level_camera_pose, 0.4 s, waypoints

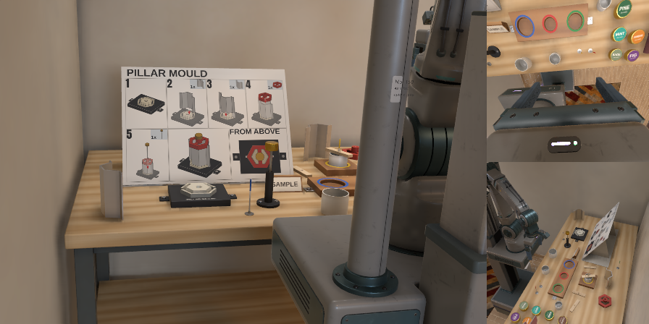R 415 150 1117, 0 100 0, 98 0 20, 110. Base. Camera 1239, 1 28 96, 100 -4 0
R604538529500600500598500520110 B500500500

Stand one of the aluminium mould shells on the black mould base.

R602538533500600500596500527102 B500500501
